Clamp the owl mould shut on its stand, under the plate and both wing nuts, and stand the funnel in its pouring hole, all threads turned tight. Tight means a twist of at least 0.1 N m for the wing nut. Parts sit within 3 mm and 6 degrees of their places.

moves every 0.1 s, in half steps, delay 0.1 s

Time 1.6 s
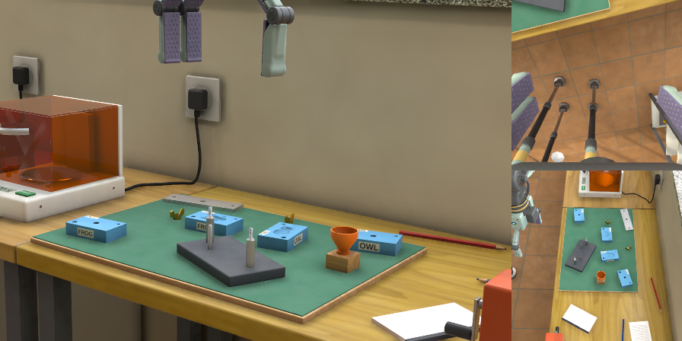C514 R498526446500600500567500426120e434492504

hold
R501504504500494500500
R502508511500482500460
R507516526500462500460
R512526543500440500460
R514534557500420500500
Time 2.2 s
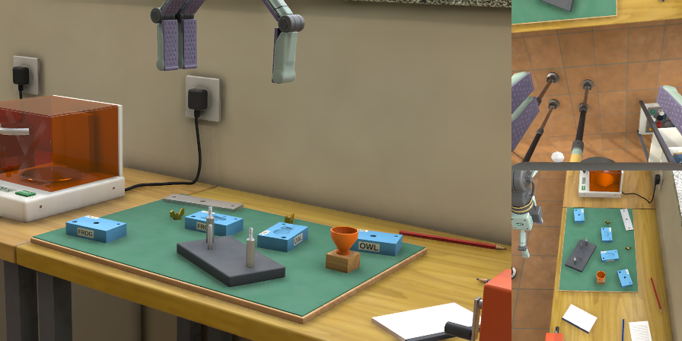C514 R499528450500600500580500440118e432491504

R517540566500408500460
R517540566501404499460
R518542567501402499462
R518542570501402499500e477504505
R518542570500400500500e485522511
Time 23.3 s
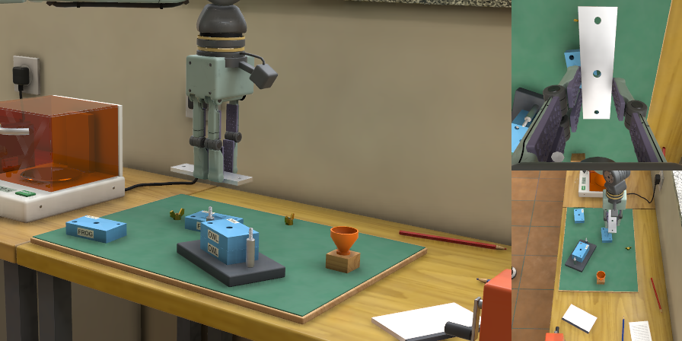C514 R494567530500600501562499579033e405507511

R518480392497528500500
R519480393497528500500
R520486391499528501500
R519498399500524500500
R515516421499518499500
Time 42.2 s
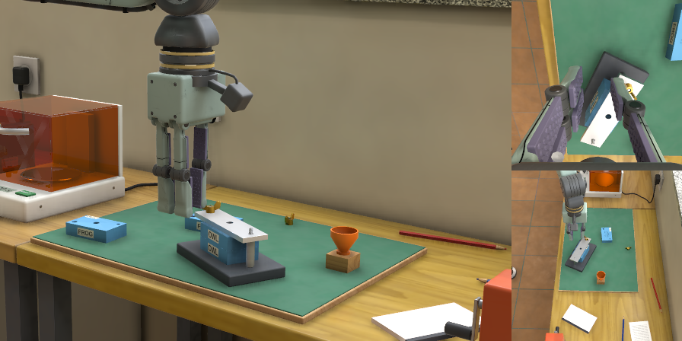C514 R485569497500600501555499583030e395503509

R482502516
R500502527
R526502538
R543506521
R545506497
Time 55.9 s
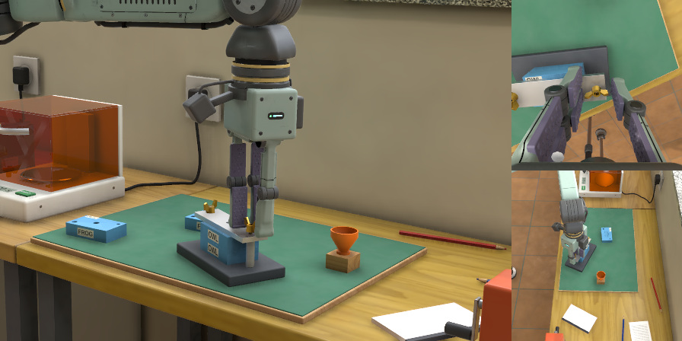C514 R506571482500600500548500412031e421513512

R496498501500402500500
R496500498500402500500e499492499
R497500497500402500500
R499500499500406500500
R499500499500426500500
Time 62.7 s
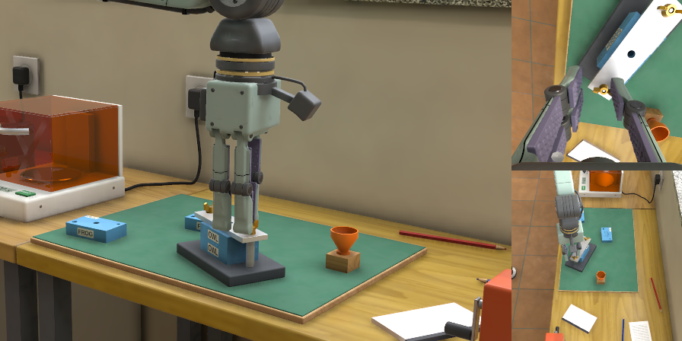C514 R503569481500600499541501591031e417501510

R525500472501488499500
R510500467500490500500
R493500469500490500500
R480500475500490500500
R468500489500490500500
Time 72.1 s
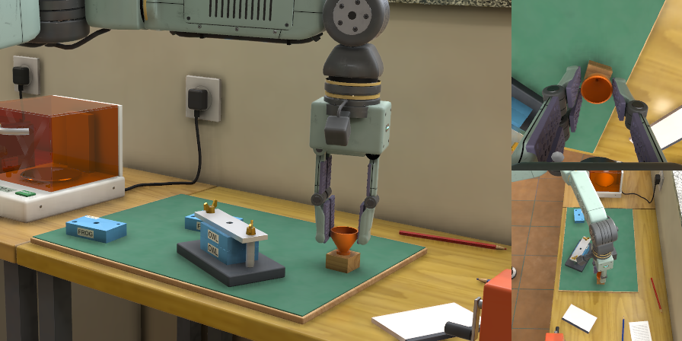C514 R532576493500600500595500470032e443513506

hold
R500484500
R497466500
R486440499
R469424498
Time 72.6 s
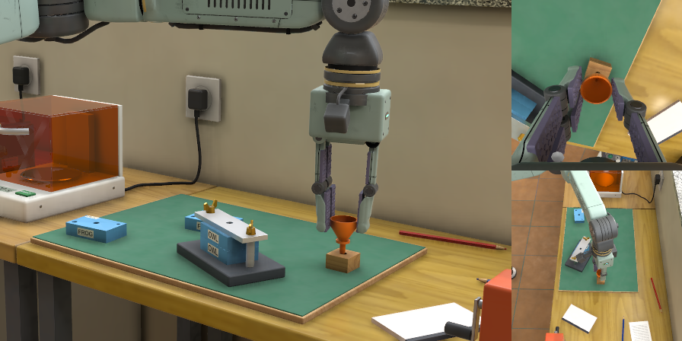C514 R532571493500600500595500470031e443511506

R442434499
R417454497
R400482499
R393500498
R407514498
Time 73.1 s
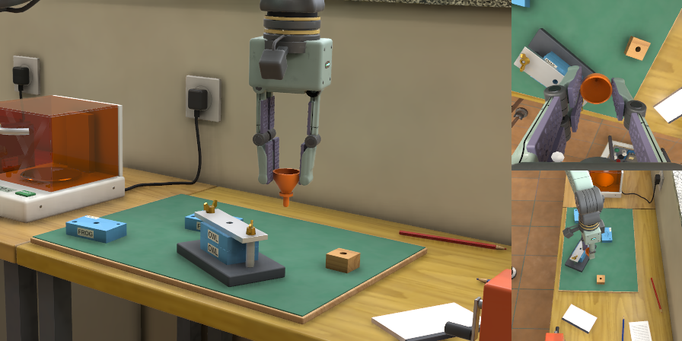C514 R512559492500600501595500470031e426504509

R428520498
R458520498
R480516499
hold
hold
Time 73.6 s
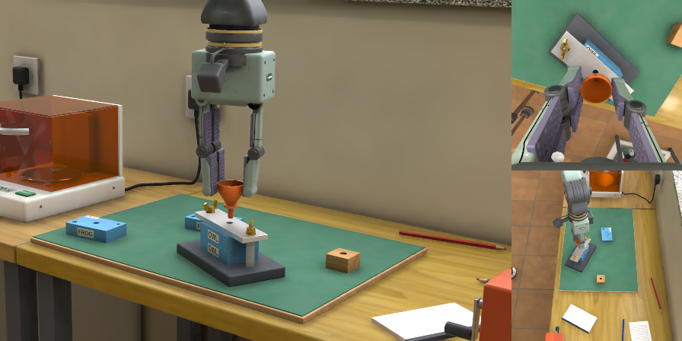C514 R499563492500600501595500470031e411505511

R499500501
hold
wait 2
R501502501
R500506503
R500510500
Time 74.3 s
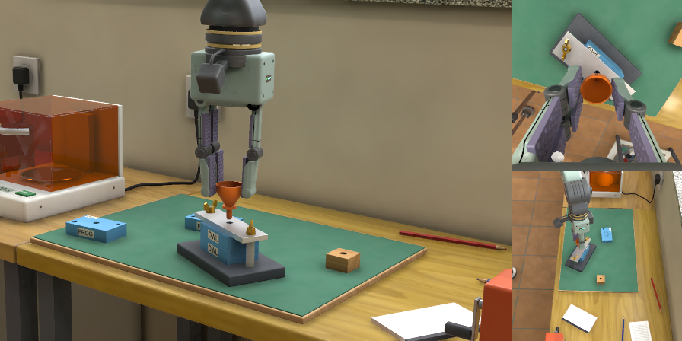C514 R498563492500600500595500470031e410506511

R500512500
R500510500
R500510500
R500510500
R500512500
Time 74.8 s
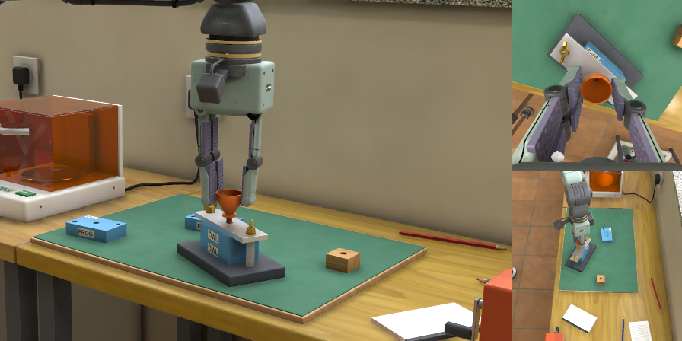C514 R498566492500600500595500470031e410507511

R500510500
R500506500
hold
hold
R500502500500500500515
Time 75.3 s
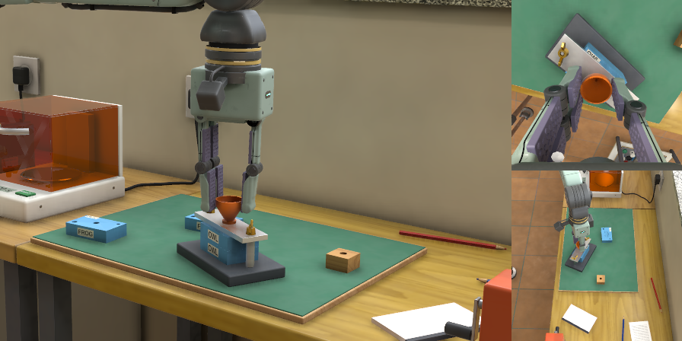C514 R498567492500600500595500470031e410508512

hold
R500500500
hold
hold
hold
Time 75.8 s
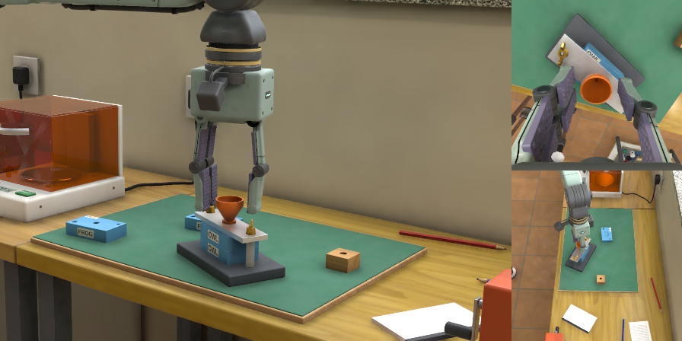C514 R498567492500600500595500470047e410508512

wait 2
R500484500
R497464497
R488440489
R475424482
R465432473
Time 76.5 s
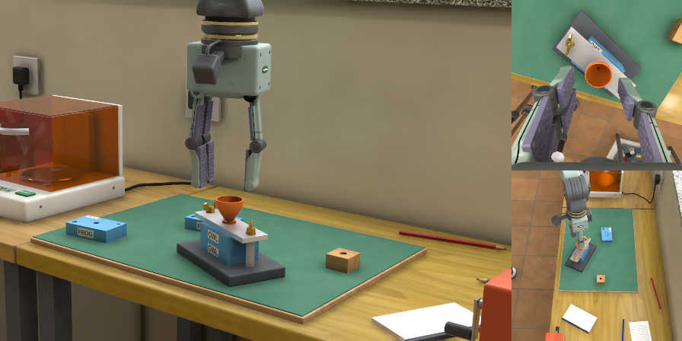C514 R497558491500600501595500470047e409504511

R459452467
R467474473
R480490483
R490498492
hold
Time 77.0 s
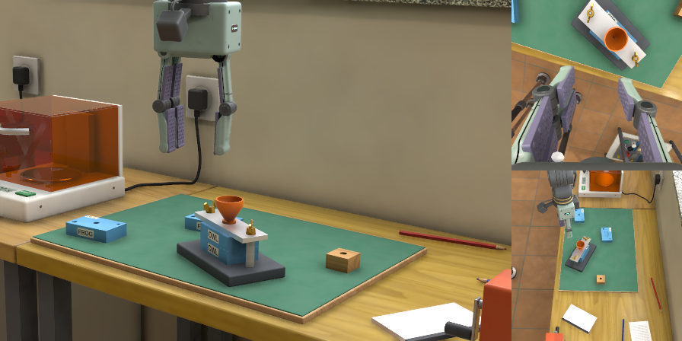C514 R489549485500600501595500470047e403498509

R500500500
hold
hold
hold
hold
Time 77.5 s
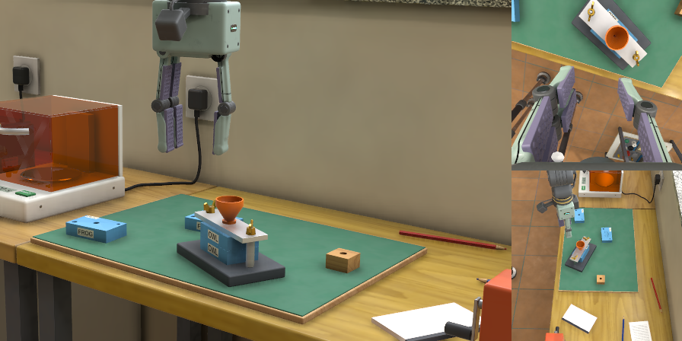C514 R489549485500600501595500470047e403498509

hold
hold
hold
hold
hold
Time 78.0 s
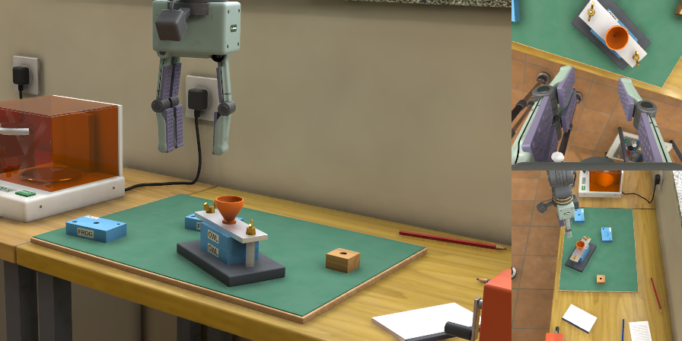C514 R489549485500600501595500470047e403498509

done
